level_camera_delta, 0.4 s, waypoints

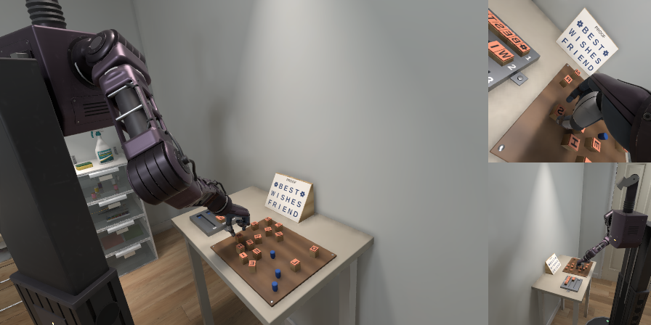R -70 448 688, 0 100 0, 79 0 61, 17, tips 13 18 105, 13 60 106, 6 37 62, -8 34 56, -18 33 50. Base. Camera 491, -4 30 95, 99 11 0

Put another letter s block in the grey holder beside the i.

R500509500500500500498t500503500i500497500m500499499r500500499l500500500 B500500500
